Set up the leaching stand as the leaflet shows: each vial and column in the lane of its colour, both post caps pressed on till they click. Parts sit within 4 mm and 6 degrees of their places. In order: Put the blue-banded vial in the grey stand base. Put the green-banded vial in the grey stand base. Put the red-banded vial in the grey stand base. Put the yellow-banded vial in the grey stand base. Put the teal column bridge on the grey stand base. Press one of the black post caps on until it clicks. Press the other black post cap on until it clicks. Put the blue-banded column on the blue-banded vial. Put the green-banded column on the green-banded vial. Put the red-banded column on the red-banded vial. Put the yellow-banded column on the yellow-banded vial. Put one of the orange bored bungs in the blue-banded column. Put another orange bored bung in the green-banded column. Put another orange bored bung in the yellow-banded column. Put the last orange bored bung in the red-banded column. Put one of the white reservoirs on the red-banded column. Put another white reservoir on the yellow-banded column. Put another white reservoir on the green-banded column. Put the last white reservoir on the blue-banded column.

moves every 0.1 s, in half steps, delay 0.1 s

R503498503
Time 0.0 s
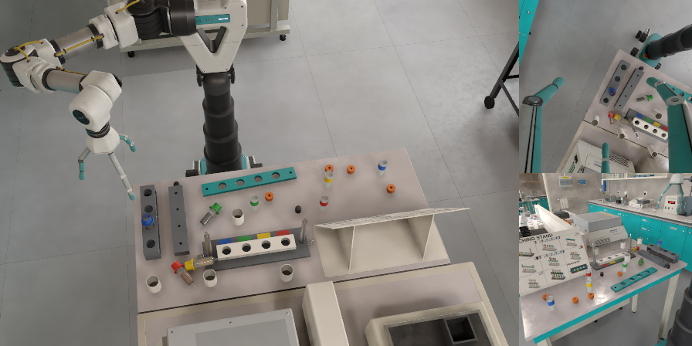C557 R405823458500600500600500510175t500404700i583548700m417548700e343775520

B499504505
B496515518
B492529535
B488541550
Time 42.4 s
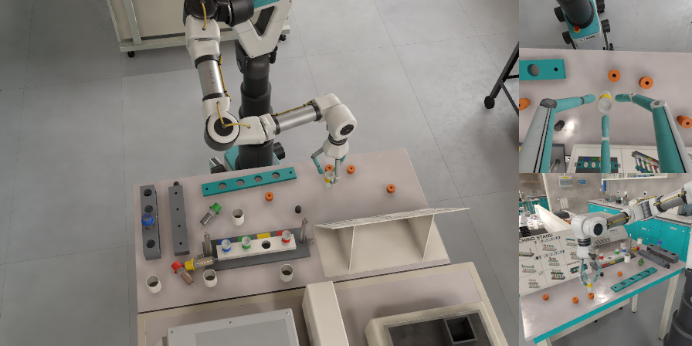C557 R571894503499600500594501467045t500471700i525514700m475514700e481815491

hold
hold
Rt500503500i497498500m503498500
Rt500505500i495497500m505497500
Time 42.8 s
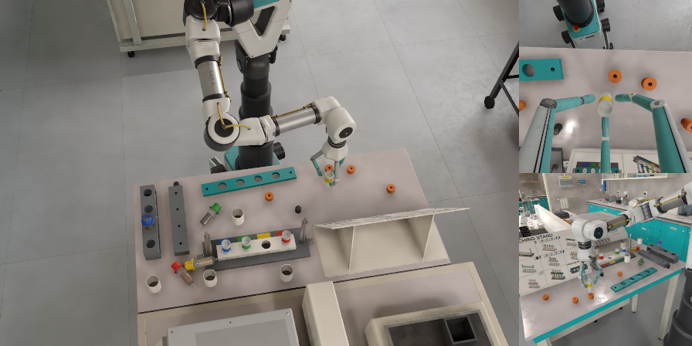C557 R571895503500600500594501466043t500472700i524514700m476514700e481816491

Rt500505500
Rt500505500i495497500m505497500
Rt500505500i495497500m505497500
Rt500505500i495497500m505497500
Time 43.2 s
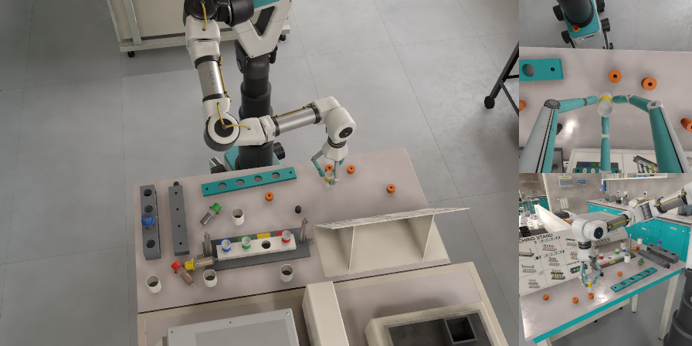C557 R571895503500600500594501466028t500479700i518510700m482510700e481816491

Rt500505500i495497500m505497500
Rt500501500i498499499m502499499
Rt500505498i492495497m508496497
Rt500510496i486492494m514492494
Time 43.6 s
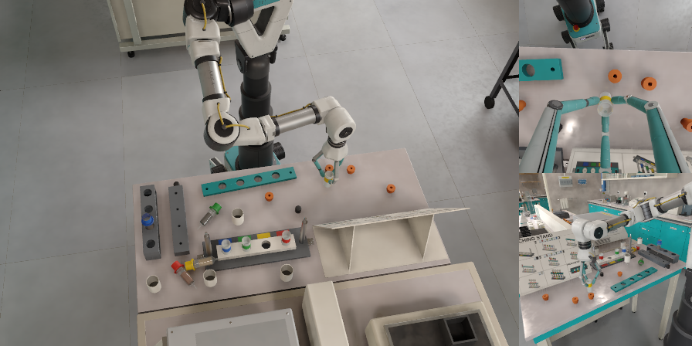C557 R571895503500600500594501466025t500481700i516509700m484509700e481816491

Rt500513495i483491493m517491493
Rt500512496m516491494
hold
Rm516490494
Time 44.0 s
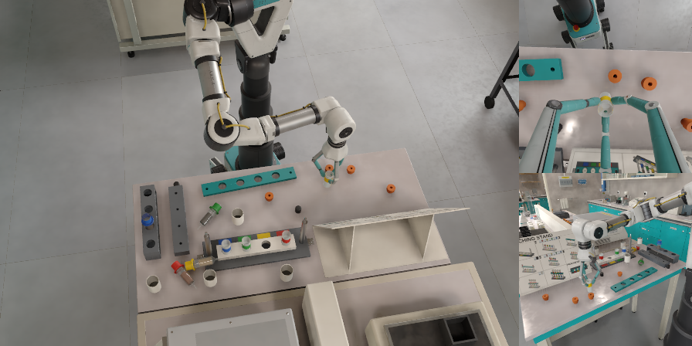C557 R571895503500600500594501466023t500482699i515509699m484509699e481816491

hold
hold
R497474500
R491452492
R469440466
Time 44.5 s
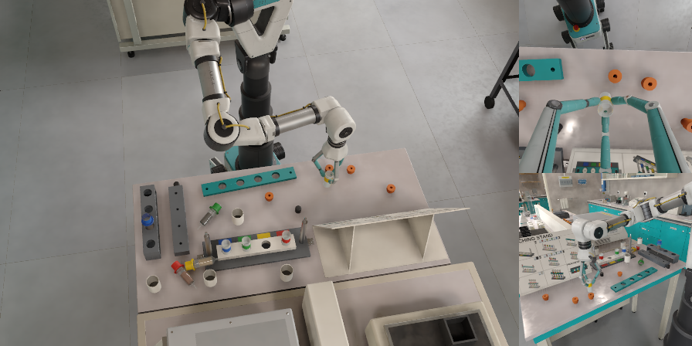C557 R571894503500600500594500467023t500482699i515509699m484509699e480814491

R442444439
R421450415
R412452404e405456479
R410454401e406456483
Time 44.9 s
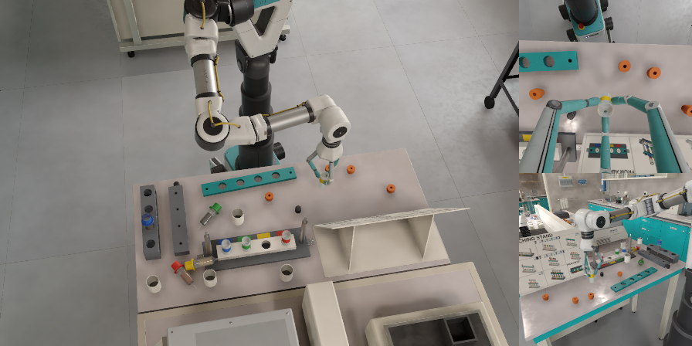C557 R562885492500600500594500466023t500482699i515509699m484509699e468808487

R410454401e409456489
R410454401e411460495
R410454401497500500500e416462498
R410454401e419462501
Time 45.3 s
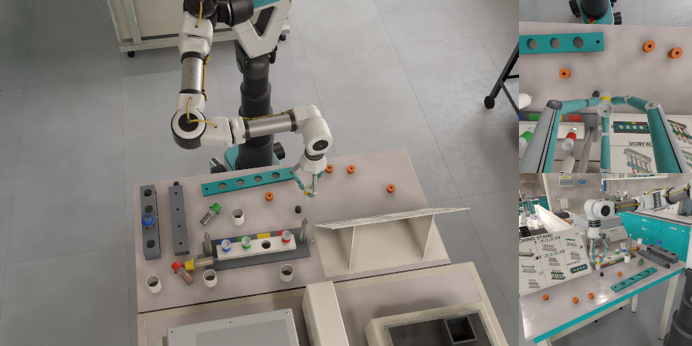C557 R547878475500600500594500467023t500482699i515509699m484509699e453801486

R408454402
R410452401
R410454401
R408468402
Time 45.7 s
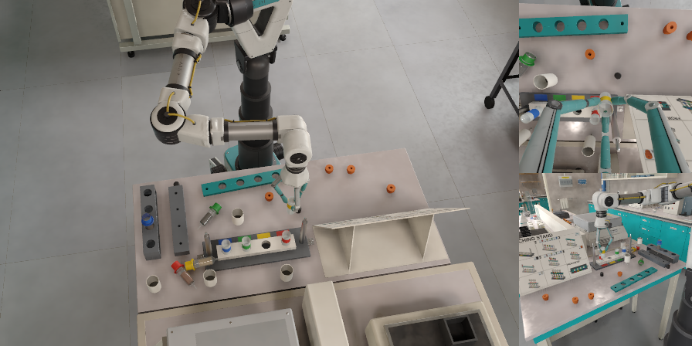C557 R531870458501600499594499467023t500482699i515509699m484509699e442796486

R411486405
R425532422
R446574443
R470594468e495534510
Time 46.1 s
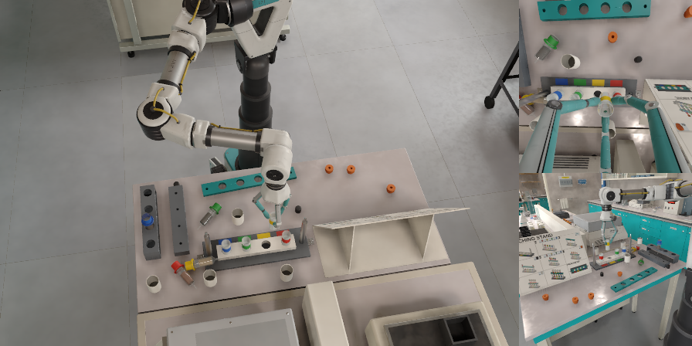C557 R517871443501600500594499466023t500482699i515509699m484509699e436796488

R487588485e501530507
R496558498
R500532503
hold
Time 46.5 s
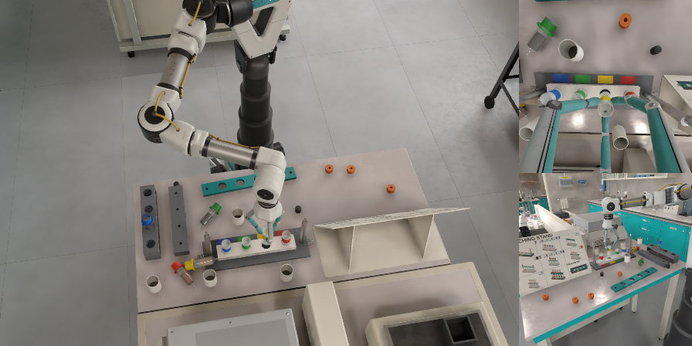C557 R514884440500600500594500467023t500482699i515509699m484509699e437800489

R501500504499500498500
hold
hold
hold
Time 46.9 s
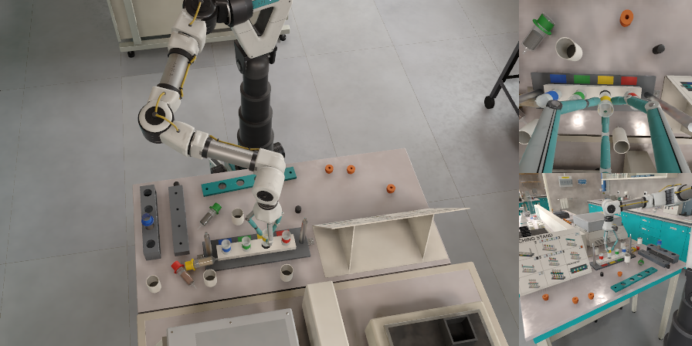C557 R514885440501600499594499467023t500482699i515509699m484509699e436800489

R501498502
R501502502
R501508502
R503512503
R500512503t500510497i483491494m517491494
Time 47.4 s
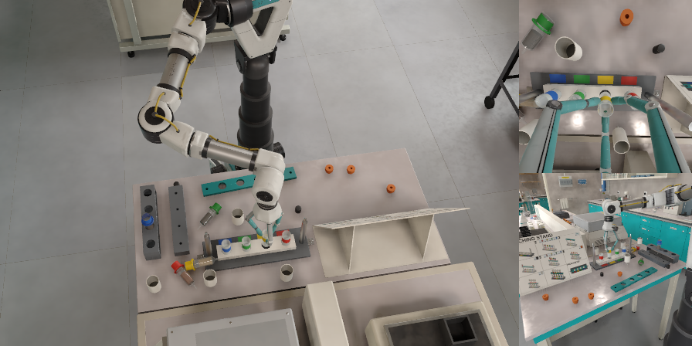C557 R515886440501600499594499467023t500482699i515509699m484509699e436801489

R500512503
R500512503
R500512503
R503510503
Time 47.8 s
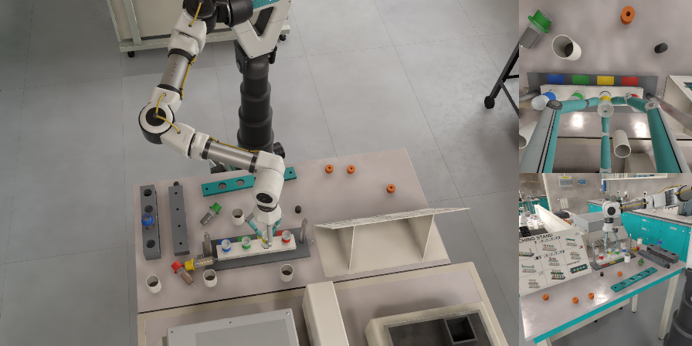C557 R514889440501600499594499467023t500482699i515509699m484509699e437802489

R503510503
R503510503
R500510503
R500510503
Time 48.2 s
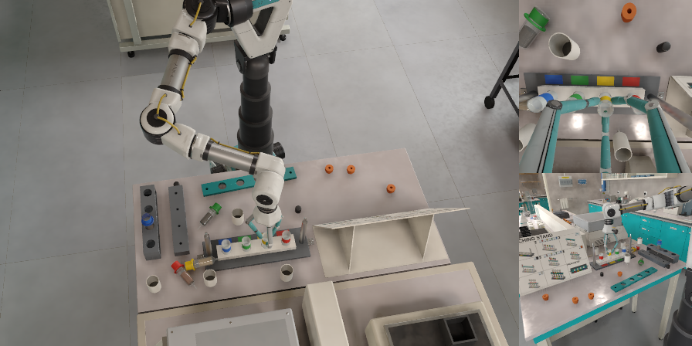C557 R515891440501600499594499467023t500482699i515509699m484509699e437803489

R501512504
R501510504
hold
hold
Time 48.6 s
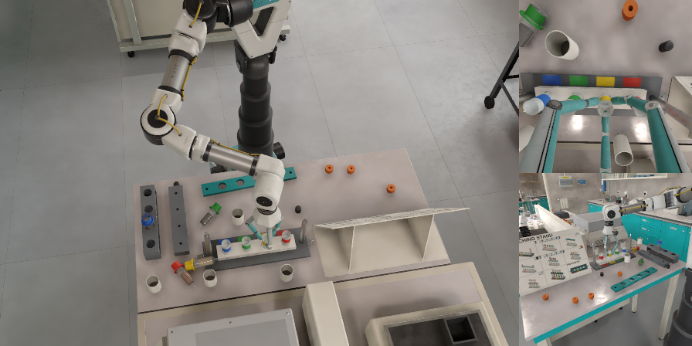C557 R515893440501600499594499467023t500482699i515509699m484509699e437803490

hold
Rt500506499i491495497m509495497
R501500502t500501500i499499500m501500500
Rt500499500i501500500m499500500
Rt500498500i501501500m499501500
Rt500498500i501501500m498501500
Rt500498500i502501500m498501500
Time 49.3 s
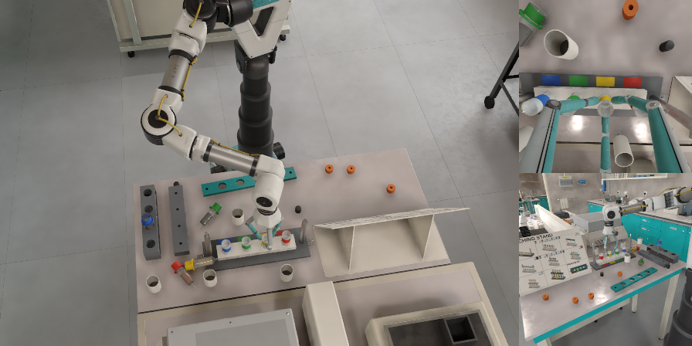C557 R515893440501600499594499467028t500480699i517510700m482510699e438804490

Rt500494500i506504500m494503500
Rm495503500
hold
Rt500498500
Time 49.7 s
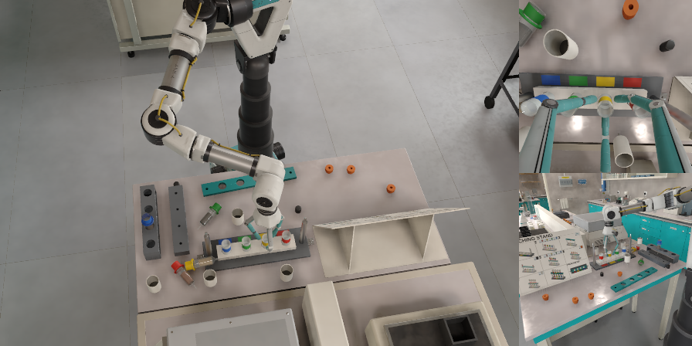C557 R515893440501600499594499467041t500473699i523514700m477513700e438804490

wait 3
R501472504
R499448508500502500500t500497501i503501500m497502500
R495428534500514500500t500492501i508504500m492505500
R489428567500528500500t500487500i512507500m488507500
